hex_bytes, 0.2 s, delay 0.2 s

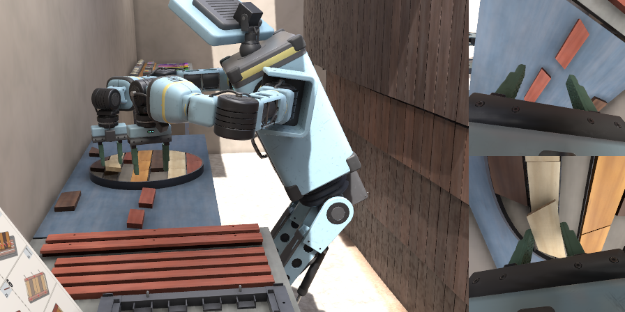R -414 522 1836, 0 100 1, 95 -1 30, 45. L -234 449 1506, 0 100 0, -94 0 -34, 70. Base. Camera 583, 0 27 96, 100 2 0

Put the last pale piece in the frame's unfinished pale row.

7B27F380480380186FAB18008008008008008005DC800800800
